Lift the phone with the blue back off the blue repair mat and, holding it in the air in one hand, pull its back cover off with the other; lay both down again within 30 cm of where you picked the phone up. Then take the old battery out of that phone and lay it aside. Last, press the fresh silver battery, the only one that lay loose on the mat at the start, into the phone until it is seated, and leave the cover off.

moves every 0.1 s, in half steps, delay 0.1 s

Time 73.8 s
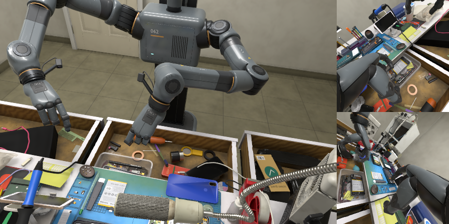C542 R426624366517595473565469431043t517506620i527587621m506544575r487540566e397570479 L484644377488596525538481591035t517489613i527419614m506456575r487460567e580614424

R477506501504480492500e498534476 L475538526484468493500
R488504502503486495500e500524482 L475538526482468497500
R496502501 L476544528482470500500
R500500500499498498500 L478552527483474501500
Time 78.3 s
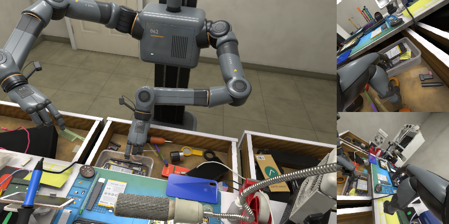C542 R422626367527594478573466441043t517506620i527587621m506544575r487540566e396576475 L476679389487599501503499600035t517489613i527418614m506456575r487460567e574631427

hold
Li500502500
hold
hold
L501500504e503492497
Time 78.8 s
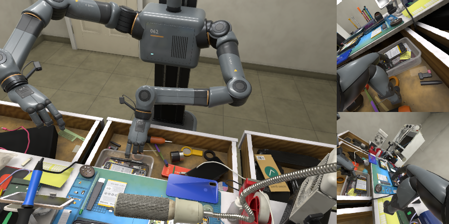C542 R422626367527594478573466441043t517506620i527587621m506544575r487540566e396576475 L476679389487599501503499600035t517489613i527418614m506456575r487460567e574631427

L501500507
L501498510
L502498512
L502500512
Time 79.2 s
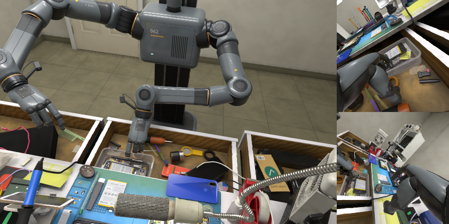C542 R422626367527594478573466441043t517506620i527587621m506544575r487540566e396576475 L476679391486599501503499600035t517489613i527419614m506456575r487460567e575630427

L503500510
L502500512
L502500512i500501499
L502500512
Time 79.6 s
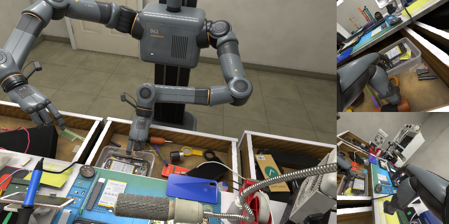C542 R422626367527594478573466441043t517506620i527587621m506544575r487540566e396576475 L477679393487599501503499600035t517489613i527419614m506456575r487460567e575631427

L502498512
L501498510
L502498509
L502500509
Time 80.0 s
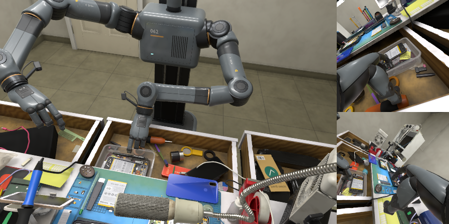C542 R422626367527594478573466441043t517506620i527587621m506544575r487540566e396576475 L477679395487599501503499600035t517489613i527419613m506456575r487460567e576631427

Li500500501
hold
hold
Li500501500
L500490500
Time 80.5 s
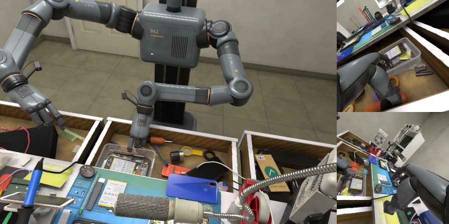C542 R422626367527594478573466441043t517506620i527587621m506544575r487540566e396576475 L477679396487599501503499600035t517489613i527418614m506456575r487460567e576631427

L500474497
L499464490499500498500
L497464481499500493500
L494472465500500484500
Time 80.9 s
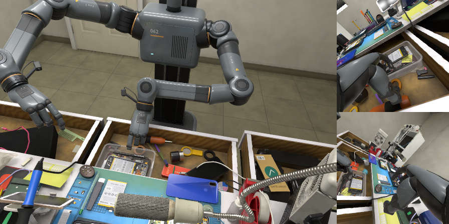C542 R422625367527594478573466441043t517506620i527587621m506544575r487540566e396576475 L477672394489599501503500600035t517489613i527419614m506456575r487460567e575628426

L490484451498500476500i500499500e453464482
L488494442498502470500
L488498439498502467500
L489498441497500469500
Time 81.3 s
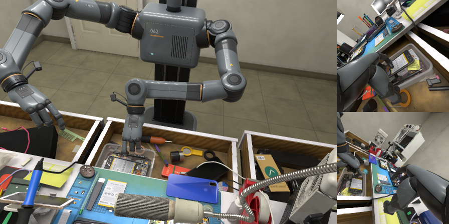C542 R422626367526594478573466440043t517506620i527587621m506544575r487540566e396576475 L476670382510600500503499600035t517489613i527418614m506456575r487460567e562621423

L491498442497500471500
L493504451498502479500
L494510465497502487500
L496518477498500494500
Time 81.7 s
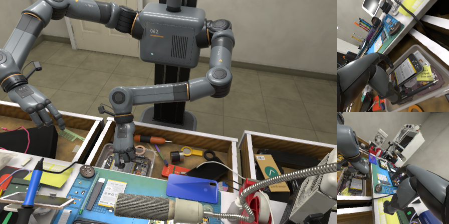C542 R422626367526594478573466440043t517506620i527587621m506544575r487540566e396576475 L475671372526597499504500600035t517489613i527418614m506456575r487460567e552618423

L497520484
L498516488
hold
hold
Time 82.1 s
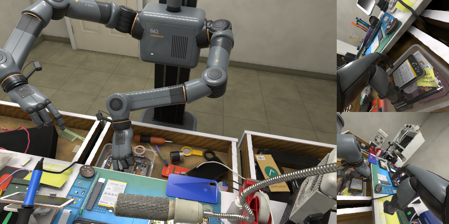C542 R422626367527594478573466441043t517506620i527587621m506544575r487540566e396576475 L474674369527596499504500600035t517489613i527418614m506456575r487460567e549619424

hold
hold
L500504500
L500508500499500498500
L499510498
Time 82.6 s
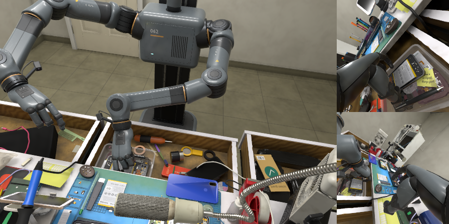C542 R422626367527594478573466441043t517506620i527587621m506544575r487540566e396576475 L474675369527596498504501600035t517489613i527418614m506456575r487460567e548620424

L499510498499502498500
L499510498
L497510500
L499510498e497496500
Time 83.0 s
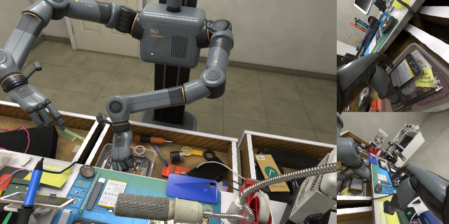C542 R422626367527594478573466441043t517506620i527587621m506544575r487540566e396576475 L474677368528596497505502600035t517489613i527418614m506456575r487460567e548620424

L499510498
L500498500e501504502
L501498502
hold
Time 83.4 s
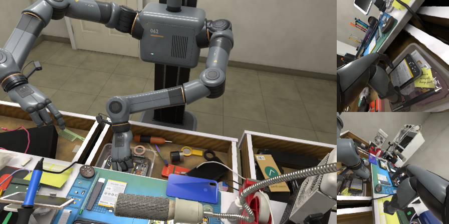C542 R422626367527594478573466440043t517506620i527587621m506544575r487540566e396576475 L473677368528596497505502600035t517489613i527418614m506456575r487460567e548620424

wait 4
L500502500
L500504500
hold
hold
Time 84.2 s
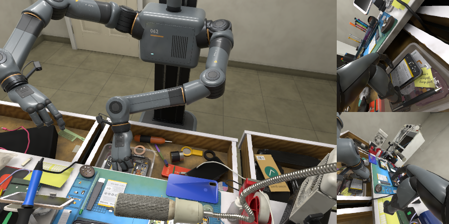C542 R422625367527594478573466441043t517506620i527587621m506544575r487540566e396576475 L474677368528596497504502600035t517489613i527418614m506456575r487460567e548621424

hold
L500504500
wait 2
L500488503t500502503i500497504
L502478509
L506478526500500503500
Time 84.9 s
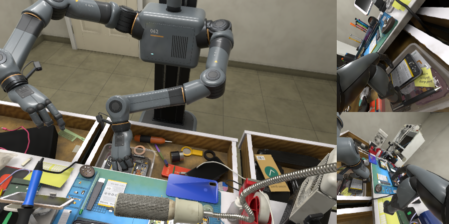C542 R422626367527594478573466440043t517506620i527587621m506544575r487540566e396576475 L473675369528596497505502600038t517491615i527416617m506456575r487460567e548620424

L511484543500500506500i500501500
L511492553501500507500i500501499
L510498555504500507500
L509508545502500506500e526508499
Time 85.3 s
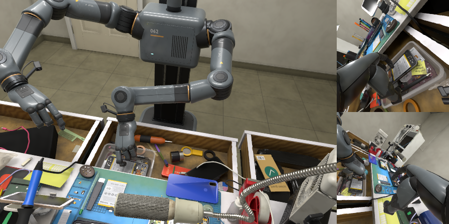C542 R422625367527594478573466441043t517506620i527587621m506544575r487540566e396576475 L475673380523597497505502600038t517491616i527417617m506456575r487460567e556622423

L506514532501500504500
L503520516
L500520506
L500514503
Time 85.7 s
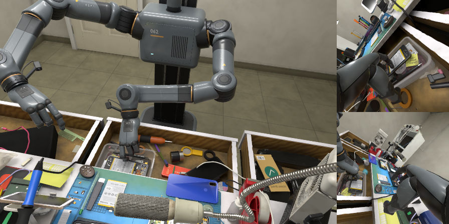C542 R422625367527594478573466441043t517506620i527587621m506544575r487540566e396576475 L476677384521598498505502600038t517491616i527416617m506456575r487460567e558624424

L500504500
hold
hold
hold
L501502504i500499501
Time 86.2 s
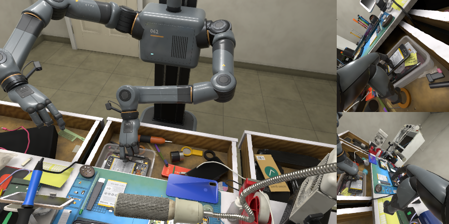C542 R422625367527594478573466441043t517506620i527587621m506544575r487540566e396576475 L476677384521598497505502600038t517491616i527417617m506456575r487460567e558624424

L501502507
L502500509
L502500509
L501500507
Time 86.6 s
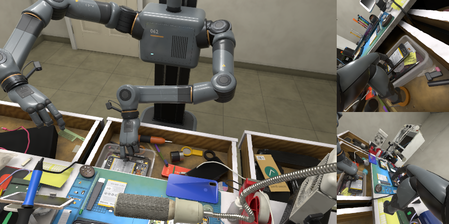C542 R422626367527594478573466441043t517506620i527587621m506544575r487540566e396576475 L476678386521598498505501600039t517491616i527415617m506456575r487460567e558624424

L502500506
L501500504
L501500502
hold
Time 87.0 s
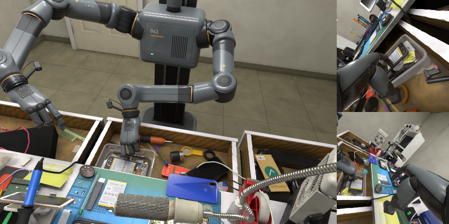C542 R422626367527594478573466441043t517506620i527587621m506544575r487540566e396576475 L477678387521598498505501600039t517491616i527415617m506456575r487460567e559625424

hold
L500486500t500502502i500499502
L499474496
L495474478t500502502i500499502
L493482461500502500500
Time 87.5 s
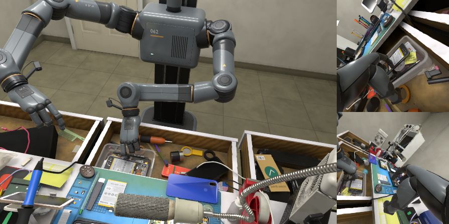C542 R422625367527594478573466441043t517506620i527587621m506544575r487540566e396576475 L476674386521598498505501600041t517493617i527414619m506456575r487460567e558623423

L490490451
L489496444
L487500445501500502500
L490504454501502502500
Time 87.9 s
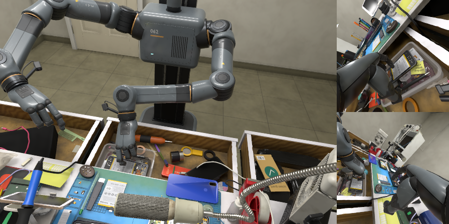C542 R422626367526594478573466440043t517506620i527587621m506544575r487540566e396576475 L474672375521598498506501600042t517493618i527414620m506456575r487460567e554621423

L494512471
L500516487e494498500
L500510497
hold
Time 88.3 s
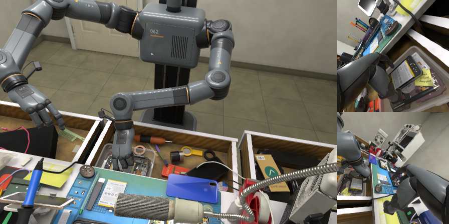C542 R422626367527594478573466440043t517506620i527587621m506544575r487540566e396576475 L473675369521598499506500600042t517493618i527414620m506456575r487460567e552621423

hold
hold
L500504500
L500506497
L500506497
